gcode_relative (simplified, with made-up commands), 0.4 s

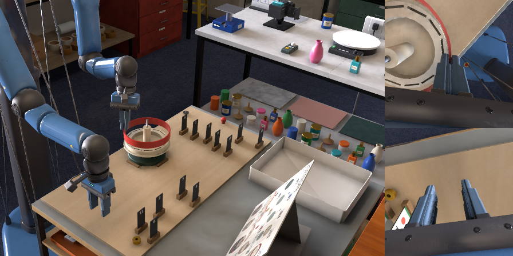R 605 -248 83, 0 0 -100, -100 0 0, 40. L 399 78 134, 12 -19 -97, -86 -50 0, 4. Base. Camera 1419 -960 1066, -48 69 -54, 80 60 6

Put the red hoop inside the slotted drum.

T2 G91 G1 X-2.0 Y-0.1 Z-11.4 A0.3 B0.4 C0.0 S0.2
